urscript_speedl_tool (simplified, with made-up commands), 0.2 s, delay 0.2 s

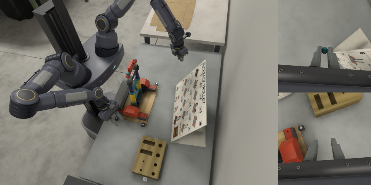R -205 943 506, 40 88 -26, -54 0 -84, 31. L 184 900 920, 19 98 10, 55 -2 -83, 14. Base. Camera 1095, -8 80 59, 100 10 0

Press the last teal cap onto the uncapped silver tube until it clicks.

right: speedl(in_tool([0.000, 0.000, 0.000, 0.00, 0.00, 0.00]), a=5)
right: rq_move(183)
left: speedl(in_tool([-0.117, -0.058, -0.199, 0.13, -0.01, -0.48]), a=5)
left: rq_move(255)
set_base([0.000, 0.000, 0.00])
